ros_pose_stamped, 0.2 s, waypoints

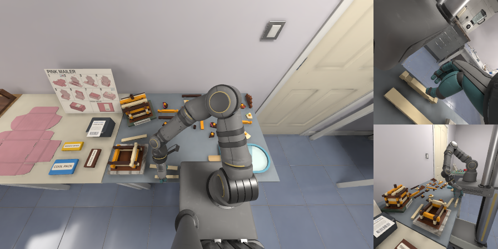R 126 269 72, 0 1 -100, -100 3 0, 22, tips 13 22 105, 18 57 105, 4 57 106. Base. Head 0 58. Camera 8 159 745, 53 0 -85, 0 -100 0
pose: {position: {x: 0.1263, y: 0.2687, z: 0.0719}, orientation: {x: -0.698, y: 0.716, z: 0.001, w: 0.003}}
gripper: {position: 0.0220}
thumb: {thumb_x: 0.0126, thumb_y: 0.0221, thumb_z: 0.1048}
index: {index_x: 0.0180, index_y: 0.0568, index_z: 0.1052}
middle: {middle_x: 0.0037, middle_y: 0.0567, middle_z: 0.1055}
base: {forward: 0.0000, left: 0.0000, turn_left: 0.000}
head: {pan: 0.000, tilt: 1.014}

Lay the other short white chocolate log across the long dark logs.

pose: {position: {x: 0.1252, y: 0.2668, z: 0.0535}, orientation: {x: -0.707, y: 0.707, z: 0.000, w: 0.001}}
gripper: {position: 0.0226}
thumb: {thumb_x: 0.0133, thumb_y: 0.0218, thumb_z: 0.1048}
index: {index_x: 0.0180, index_y: 0.0568, index_z: 0.1051}
base: {forward: 0.0001, left: 0.0000, turn_left: 0.000}
